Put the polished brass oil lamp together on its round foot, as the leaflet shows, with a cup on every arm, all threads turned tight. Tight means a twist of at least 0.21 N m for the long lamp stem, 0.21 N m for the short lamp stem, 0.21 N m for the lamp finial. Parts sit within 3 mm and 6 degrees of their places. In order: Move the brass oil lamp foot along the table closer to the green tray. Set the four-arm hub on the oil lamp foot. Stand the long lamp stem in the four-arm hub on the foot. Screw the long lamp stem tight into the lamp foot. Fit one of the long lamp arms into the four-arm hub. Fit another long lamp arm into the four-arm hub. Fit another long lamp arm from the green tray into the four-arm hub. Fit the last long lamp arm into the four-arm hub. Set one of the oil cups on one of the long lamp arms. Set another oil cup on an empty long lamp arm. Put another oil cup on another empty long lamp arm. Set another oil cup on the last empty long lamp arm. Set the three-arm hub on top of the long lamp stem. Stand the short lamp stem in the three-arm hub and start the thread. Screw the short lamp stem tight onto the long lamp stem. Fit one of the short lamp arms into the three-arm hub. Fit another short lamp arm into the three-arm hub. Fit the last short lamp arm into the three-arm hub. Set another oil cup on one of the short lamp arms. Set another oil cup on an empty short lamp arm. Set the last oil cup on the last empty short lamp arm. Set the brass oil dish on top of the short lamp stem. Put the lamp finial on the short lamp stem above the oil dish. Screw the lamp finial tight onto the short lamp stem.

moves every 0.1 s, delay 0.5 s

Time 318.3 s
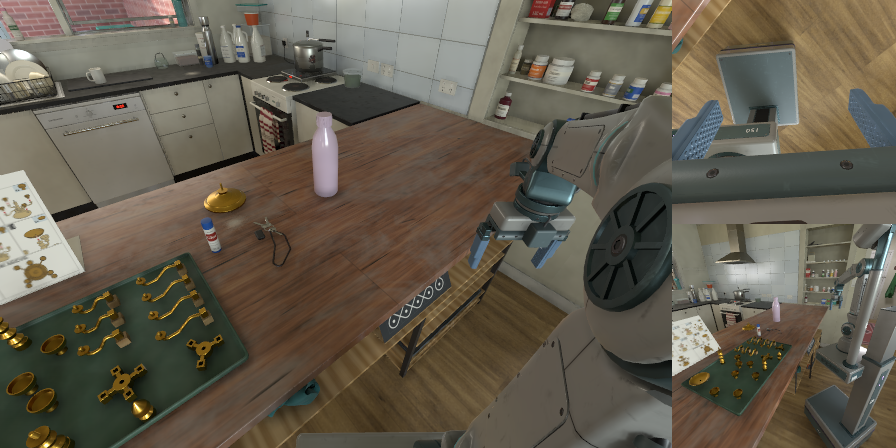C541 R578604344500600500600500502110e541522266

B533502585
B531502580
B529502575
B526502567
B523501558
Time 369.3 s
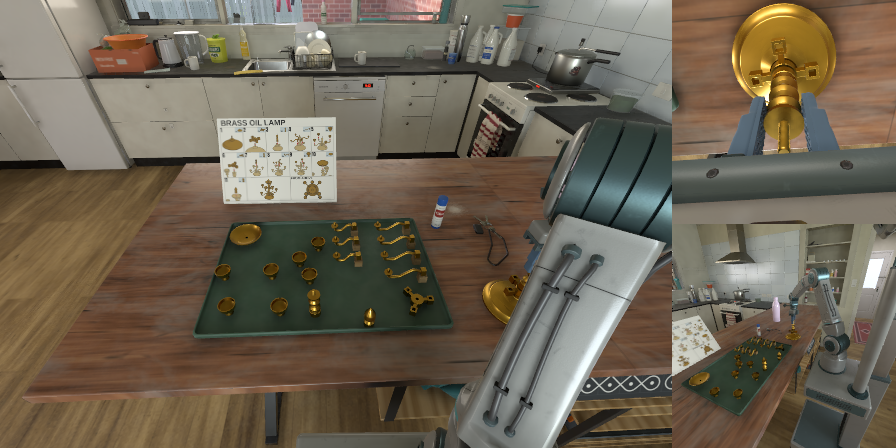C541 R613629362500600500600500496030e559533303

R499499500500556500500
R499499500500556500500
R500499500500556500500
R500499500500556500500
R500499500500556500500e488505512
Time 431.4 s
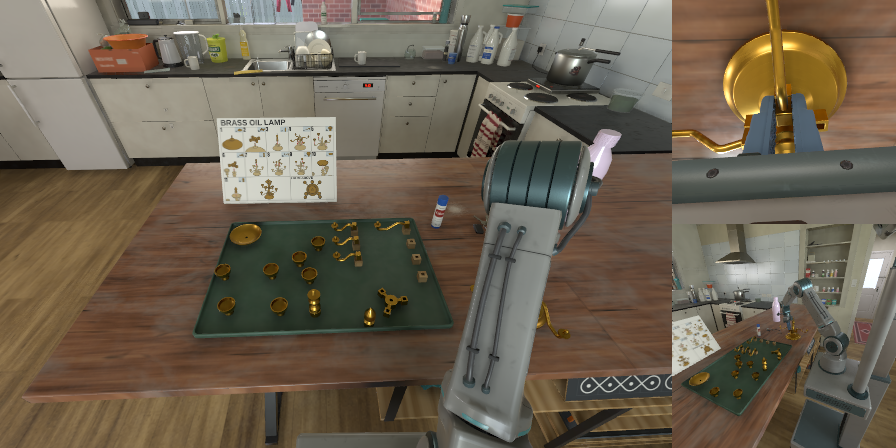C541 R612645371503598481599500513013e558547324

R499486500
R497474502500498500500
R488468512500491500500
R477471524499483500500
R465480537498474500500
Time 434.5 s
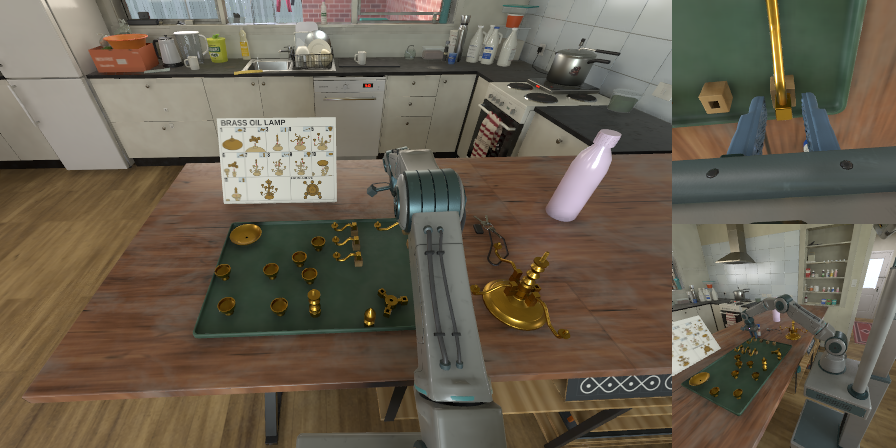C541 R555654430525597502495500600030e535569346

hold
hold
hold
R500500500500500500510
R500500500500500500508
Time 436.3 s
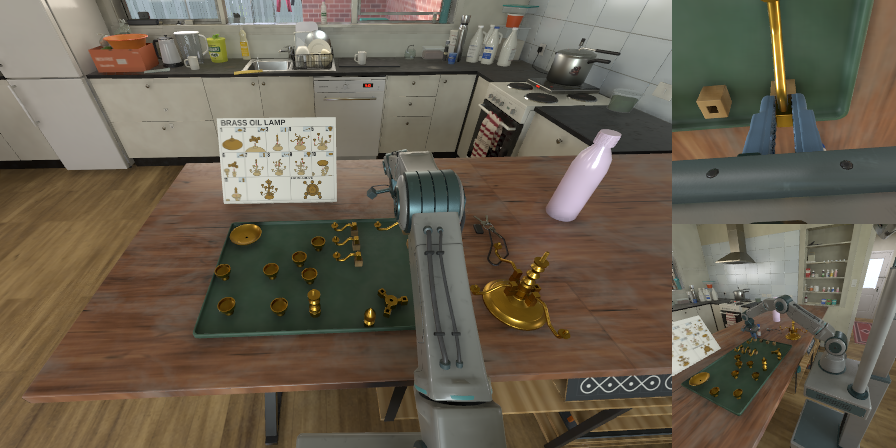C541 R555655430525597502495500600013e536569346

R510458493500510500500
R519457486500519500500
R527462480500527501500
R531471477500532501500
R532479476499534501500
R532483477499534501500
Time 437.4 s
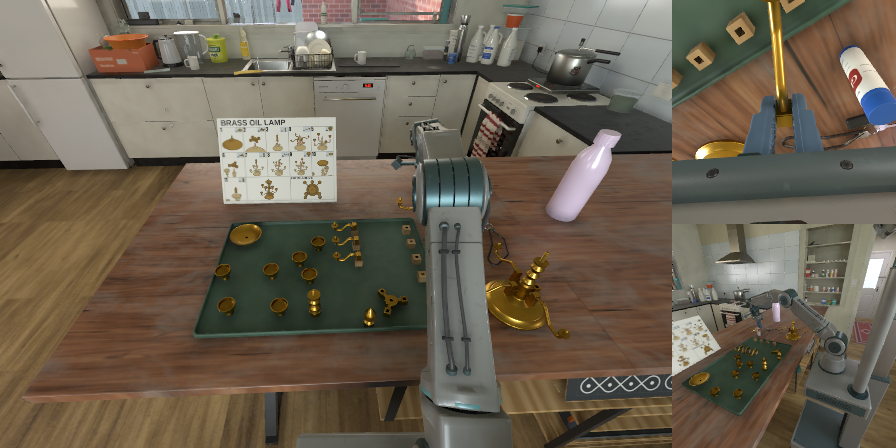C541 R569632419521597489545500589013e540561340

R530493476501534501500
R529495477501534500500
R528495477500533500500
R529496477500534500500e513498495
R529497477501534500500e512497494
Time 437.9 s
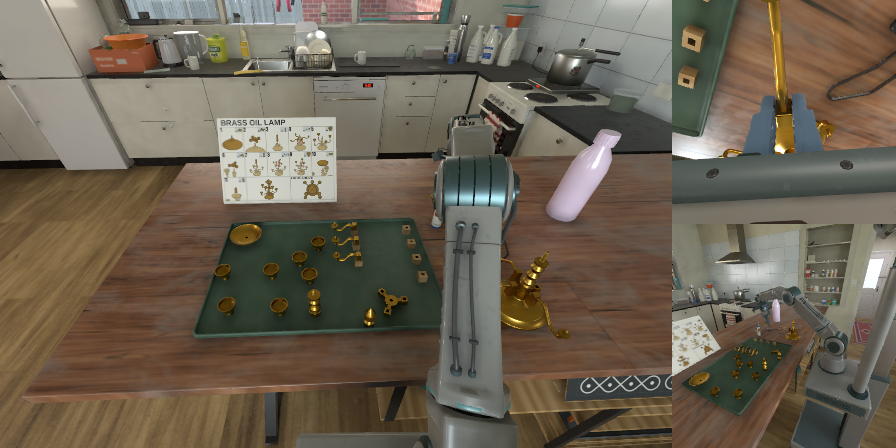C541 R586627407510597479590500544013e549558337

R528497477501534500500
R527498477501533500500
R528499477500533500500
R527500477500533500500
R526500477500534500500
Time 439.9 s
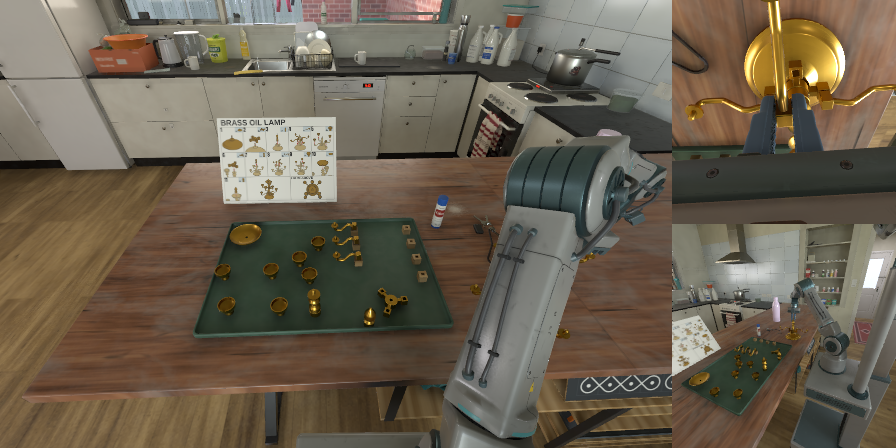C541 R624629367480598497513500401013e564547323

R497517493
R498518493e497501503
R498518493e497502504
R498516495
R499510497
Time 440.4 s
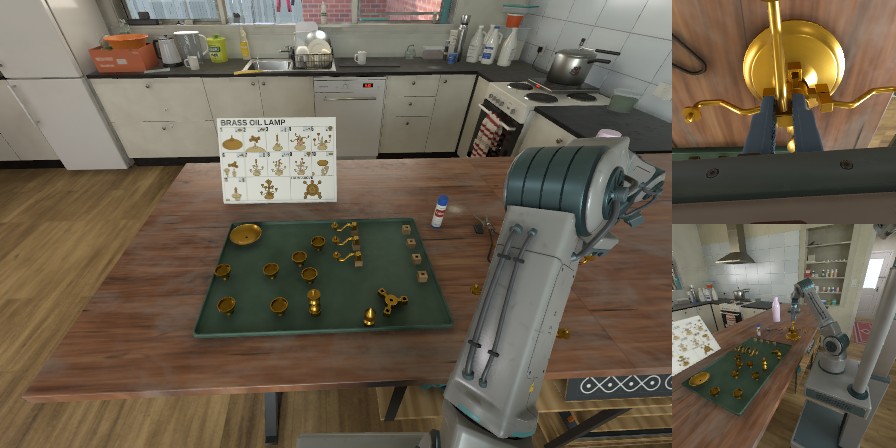C541 R623630366480598497513500401013e564547323

hold
hold
hold
R500501500501501499500
R500503500
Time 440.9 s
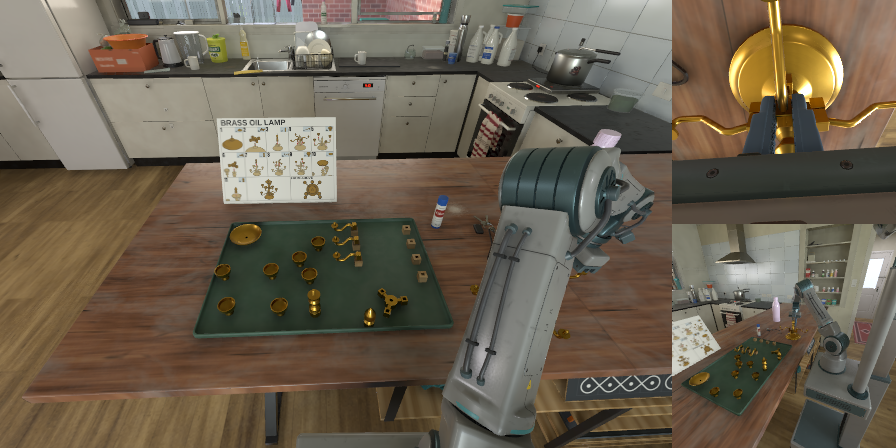C541 R622640363480598497513500401013e564549324

R499505500
R499506500
R500506500
R501506500
R501505500
R501506500
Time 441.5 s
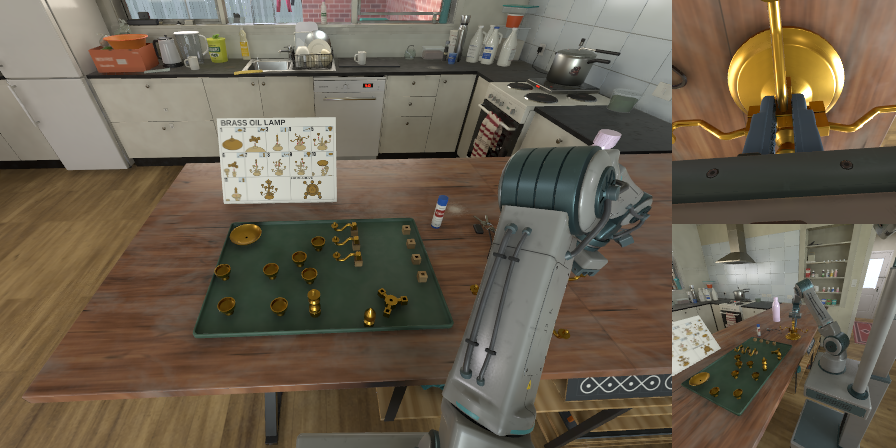C541 R622640363481598498512501401013e564548324

R501506500
R501506500
R501505500
hold
R500500500
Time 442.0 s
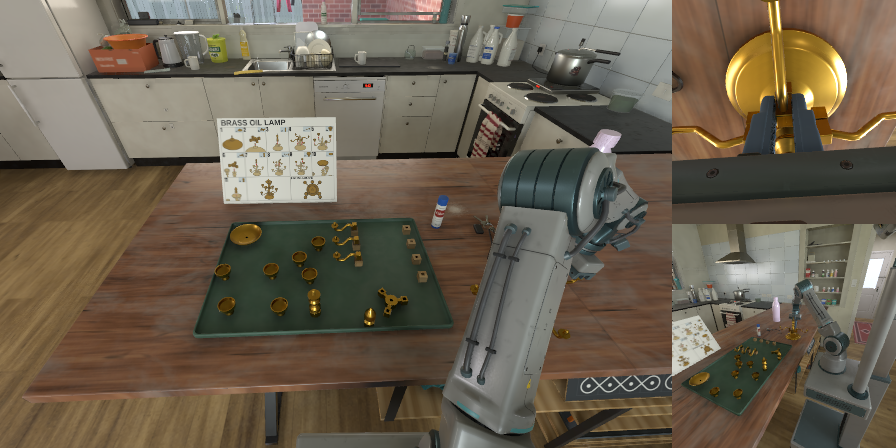C541 R622643363480598498512500401013e564549325

R501500500
hold
hold
hold
hold
R501500500500500500517
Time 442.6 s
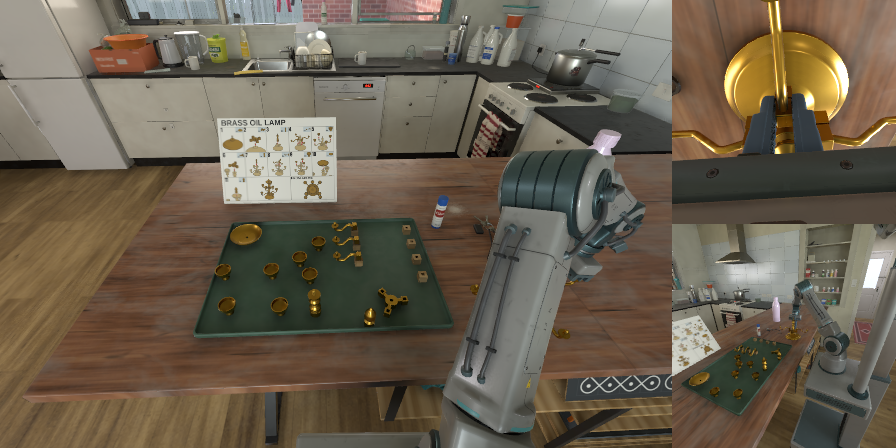C541 R622645363480598498512500401013e565550325

hold
hold
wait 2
R500490500
R502477500
R507461501
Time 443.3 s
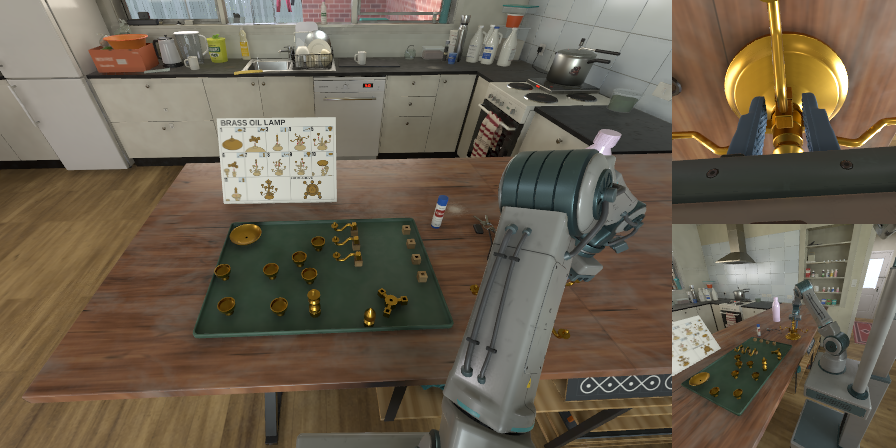C541 R622645363480598498512501401030e565550325

R513451503500499500526
R511442505500497499500
R503438506500495499500
R483443508500492498500
R464454509500489498500
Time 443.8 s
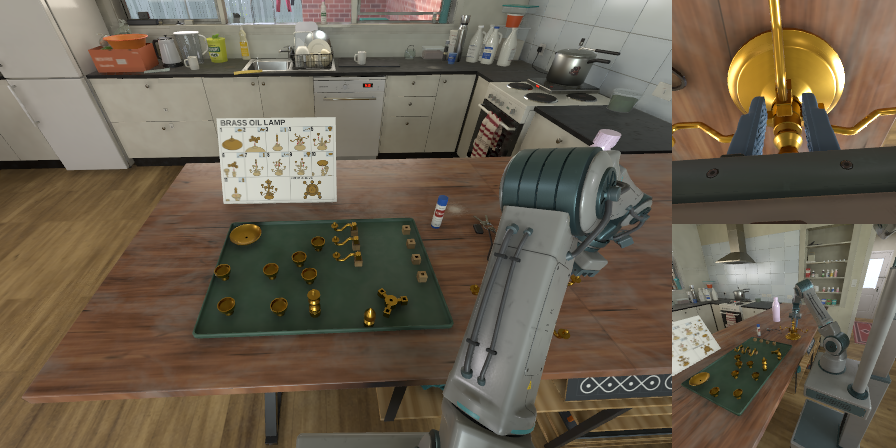C541 R623637363480598498512501401030e564548323

R447469510501488498500
R437481508501487497500
R433493507501487497500
R431500508500487498500
R432506508500488498500
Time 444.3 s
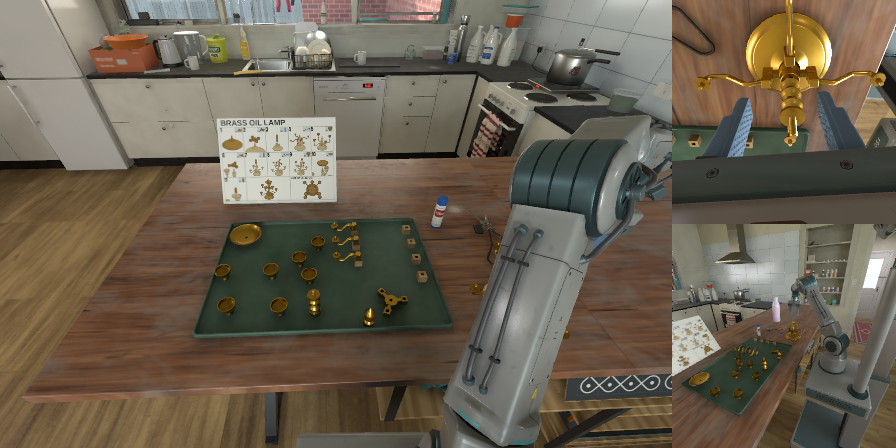C541 R620609367483599496523500403056e559541317

R433509507501489498500
R432512506501489498500
R433514506501489498500
R433517507501489498500
R433518506501489499500e481497492
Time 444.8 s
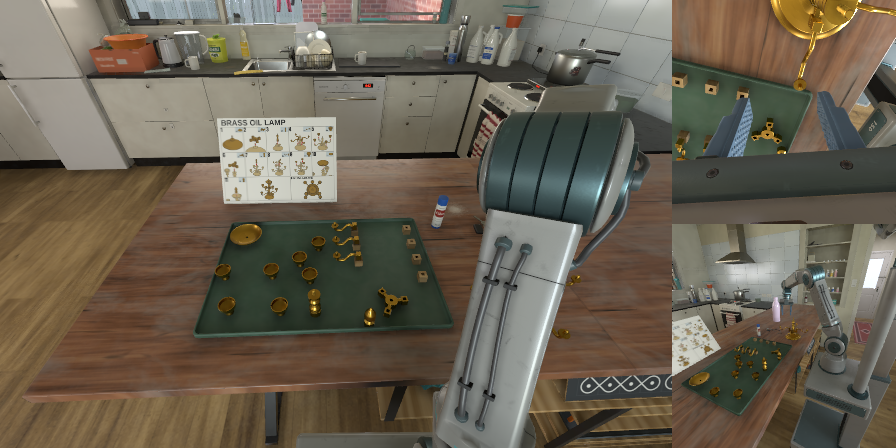C541 R587606371489599495543500410056e543531304

R434520505501490499500
R434521506501490499500
R435523506502490499500
R435523505502490499500
R436525505502490499500
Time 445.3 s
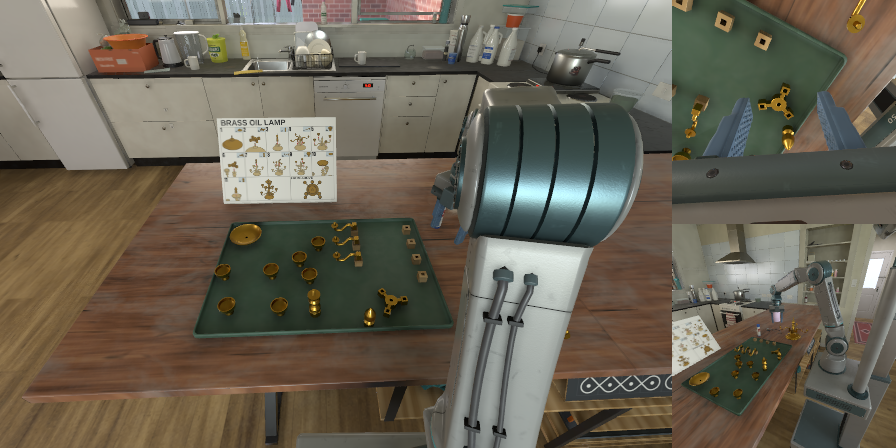C541 R557612373494600495558500419056e535528297

R436526505501490499500
R437528505501491499500
R437528505502491499500
R438530505502491499500
R441532505502491499500
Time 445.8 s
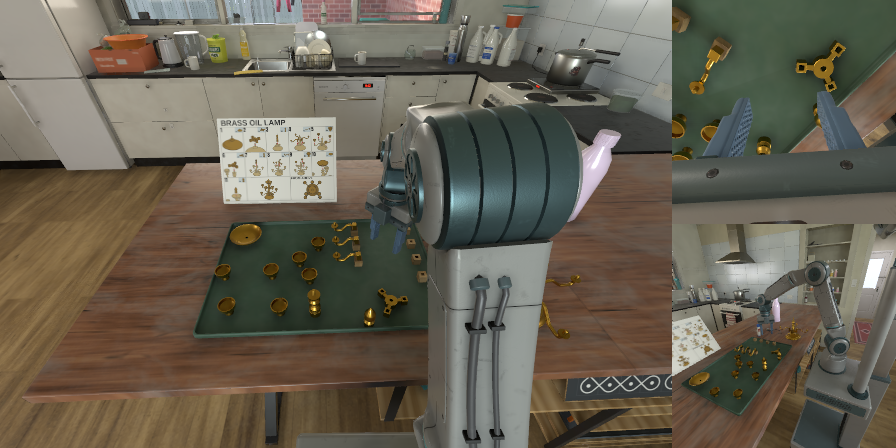C541 R524623376497600497571500430056e526528297

R452532504502493499500
R466528503502495500500
R482517501501497500500
R494507501
hold
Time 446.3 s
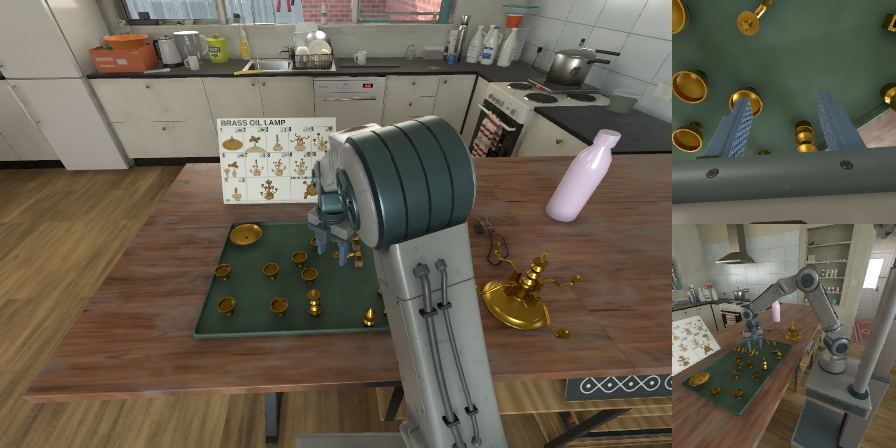C541 R490640378500600499583499444056e510536306

hold
R500508499500500501500
R500516499
R500521499500501501500
R500519499
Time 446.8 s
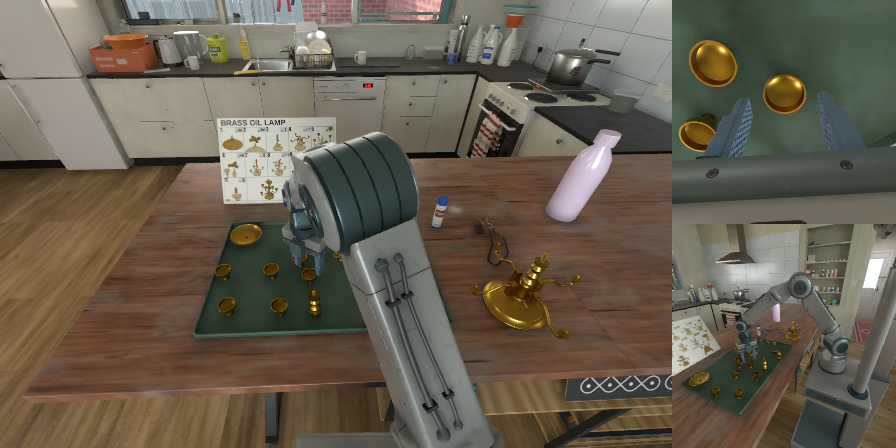C541 R481647379501600500585499448056e504540310

R501512499
R501505500
hold
hold
R500500500500500500460
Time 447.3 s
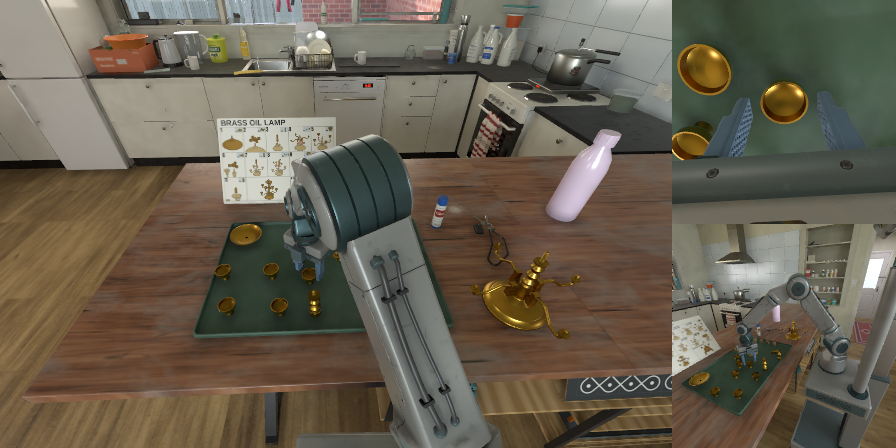C541 R480654379500600500585500447056e503541312

R500499500500500500460
R500500500500500500460
hold
hold
hold
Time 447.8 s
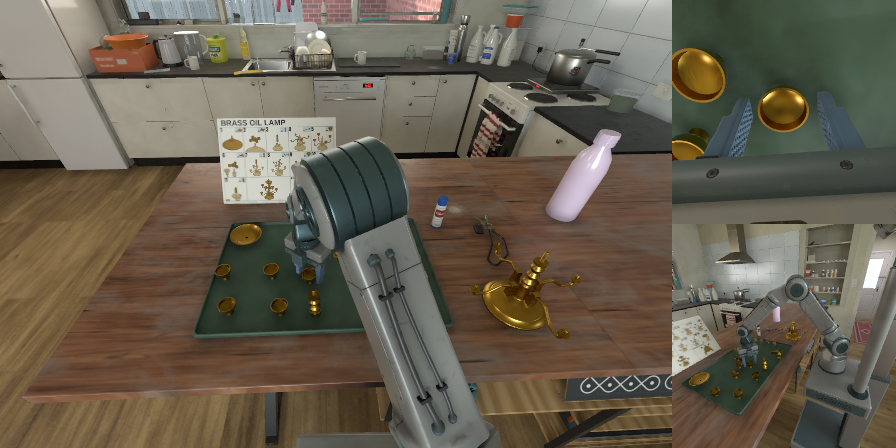C541 R481656379499600500585501447042e503542313

R504486499500499500500e501495492
R510472498e508488485
R526461493500497500500
R543460489500495499500
R557465486499493499500
R562471485499492499500
R566478485499492499500
R567481485500492499500
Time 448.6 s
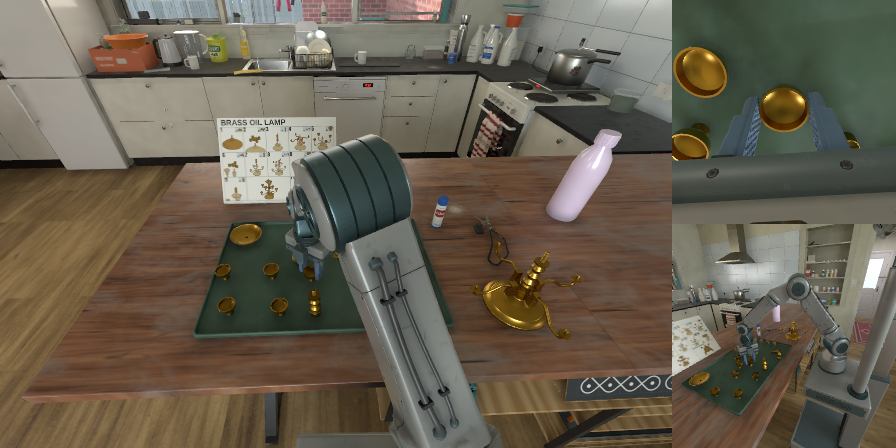C541 R482651378499600500585501448041e504540310

R568484484500493499500
R568487485500493498500
R568490485500493498500
R568492486500492498500
R569494487500493499500
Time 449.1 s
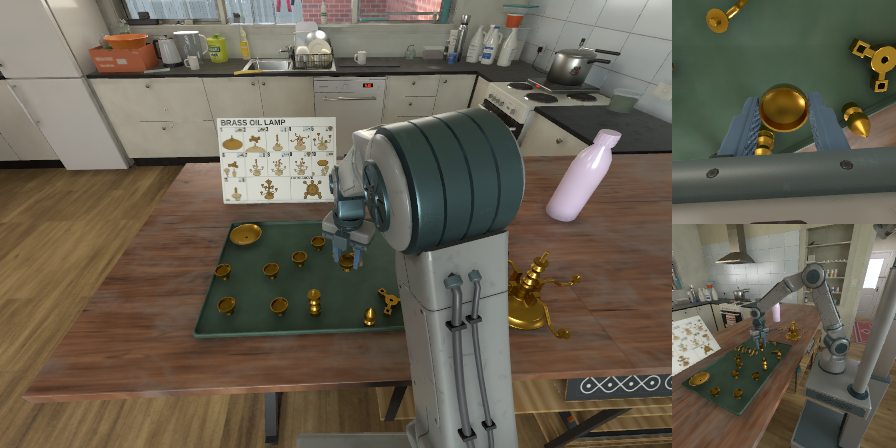C541 R512634371500600500591499459041e523528296

R570496488499493499500
R569499489499494499500
R567502490500494498500
R556505494
R542506497500498499500
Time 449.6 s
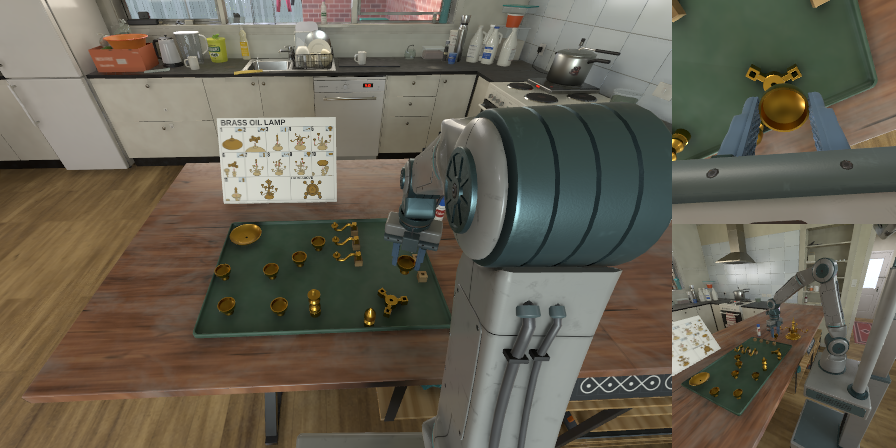C541 R543629365502600501595498470041e532525289

R522505500
R508502500
hold
hold
hold
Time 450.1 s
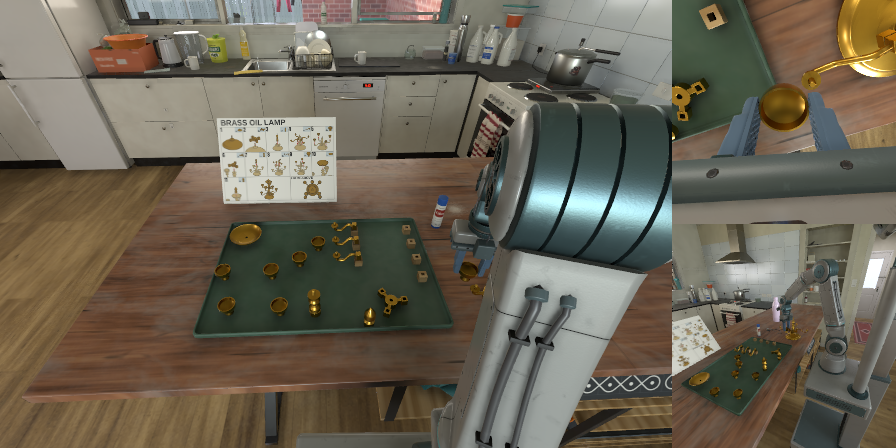C541 R577629360503600501598497480041e540526293

hold
hold
R499501498
R498502497
R498504496501500500500
R498504497
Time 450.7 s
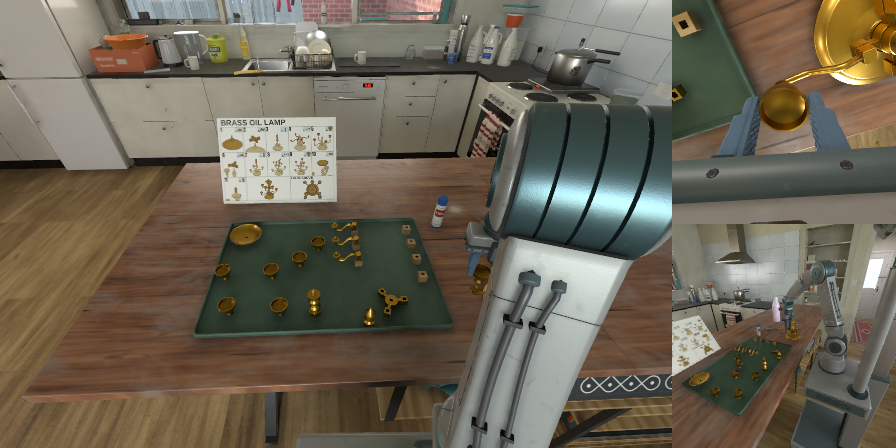C541 R581630360504600500598496481041e540527294

R499505498
R500505500
R500506500
R500506500
R500506500
R500506500
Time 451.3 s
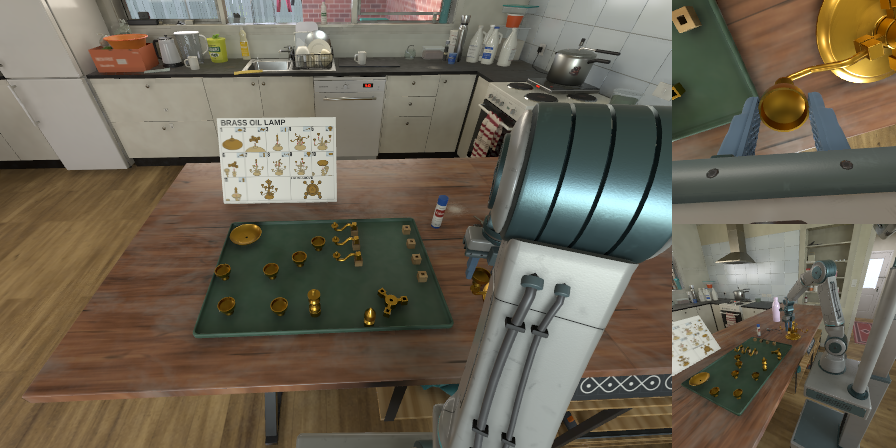C541 R580632358504600501598497481041e540526293

R500506500
R500505500
R500503500
hold
hold
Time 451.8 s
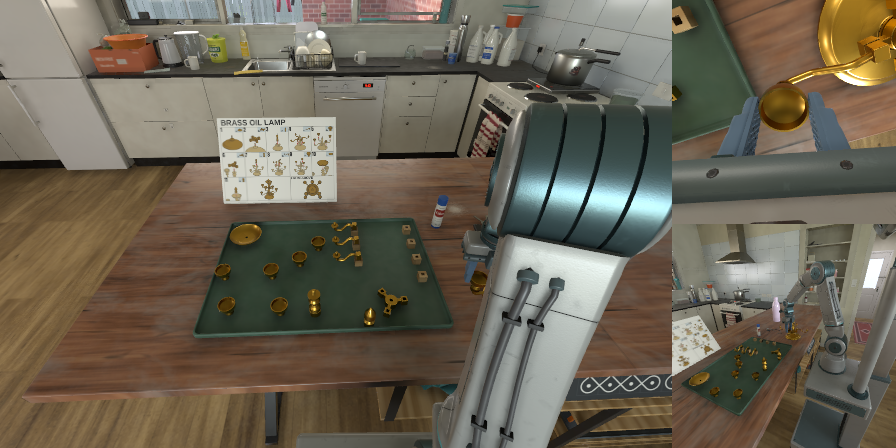C541 R581635358504600501598496481041e541527295

R500500500
hold
hold
R500500500
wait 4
R500500500500500500516
hold
hold
hold
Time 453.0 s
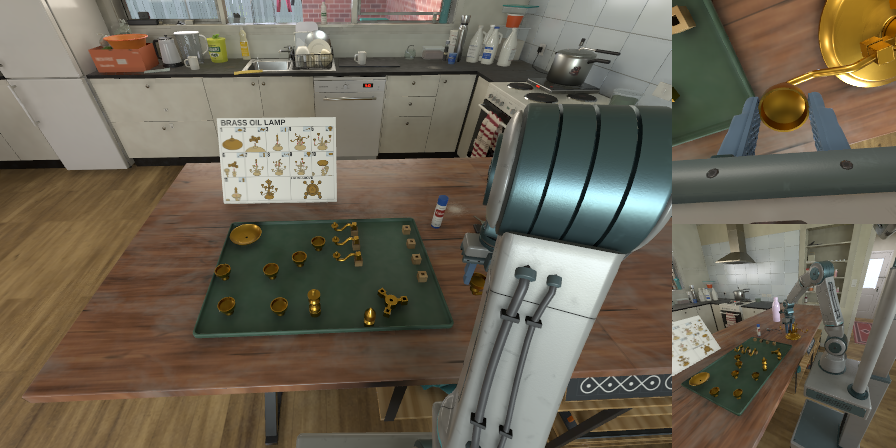C541 R581636358504600501598496481041e541527296

R500498500
R499489501
R495479503500501500500
R482474510500503501500
R467477519500505501500
R451485528499507501500
R443492532499508500500
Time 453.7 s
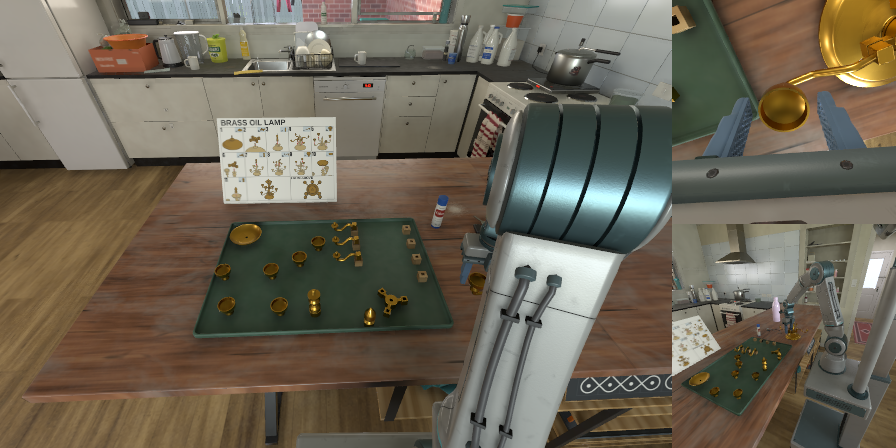C541 R580636358504600501598496481057e540527295

R439498533500508501500
R439502534500508501500
R439505534500509501500
R439507534500509501500
R439509533500508501500
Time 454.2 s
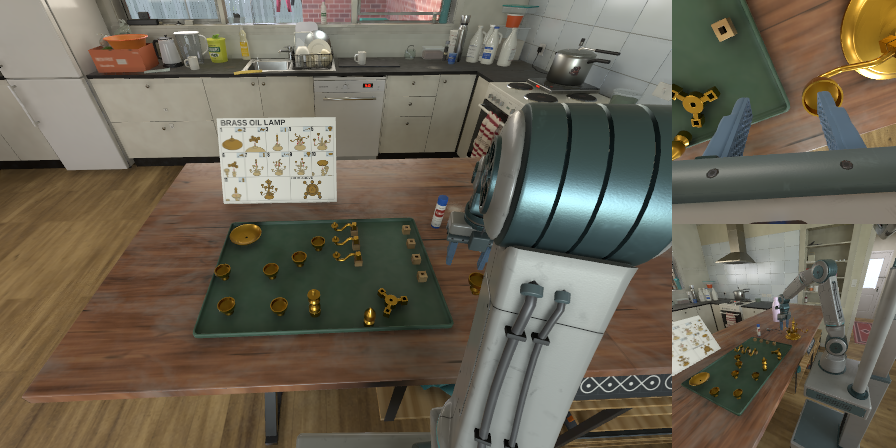C541 R569626365503600501597497474057e537526293

R439510533500508501500
R439513534501508501500
R440514534501508501500
R441517532501509501500
R442519532500509501500
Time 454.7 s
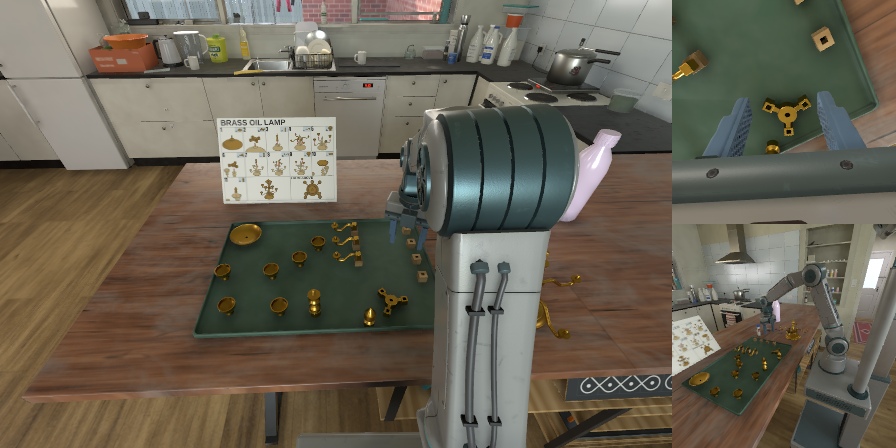C541 R538627382502600500592498460057e528530303

R443524532500508501500e468535529
R449527529501507501500
R461530521501505501500
R477526513501503501500
R491516507
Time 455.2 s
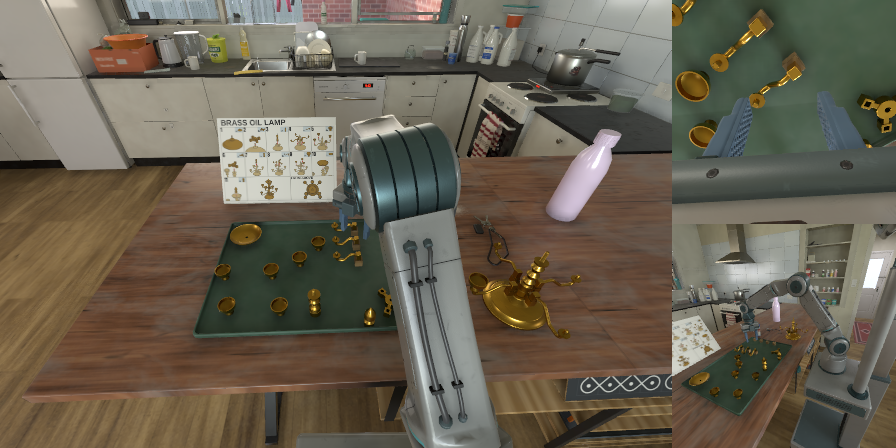C541 R505634400501600500584499446057e511544320

hold
R500500500
hold
hold
R501505499
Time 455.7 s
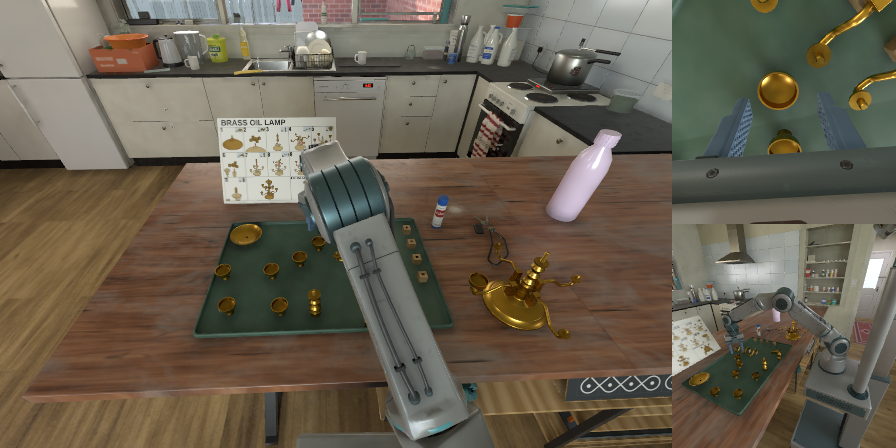C541 R486646410500600499579499438057e502557330

R501513498
R500519498
R500520499
R500515500
hold
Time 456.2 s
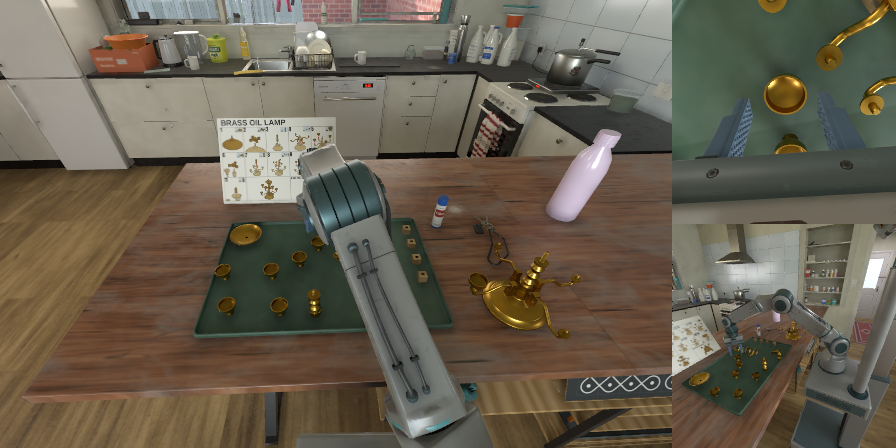C541 R485648411500600500579500438057e502558330

hold
R500499500500500500460
R500500500500500500460
R500500500500500500460
R500500500500500500490
